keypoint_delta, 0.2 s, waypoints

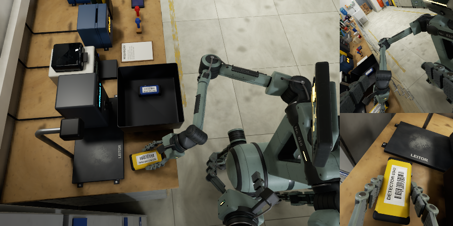R -78 932 212, -70 69 -17, -23 0 97, 59. L 175 629 126, 15 54 83, 90 27 -33, 116. Camera 960, 1 92 40, 100 -1 0

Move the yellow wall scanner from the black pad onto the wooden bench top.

R500501500505502481496503520 L500500500
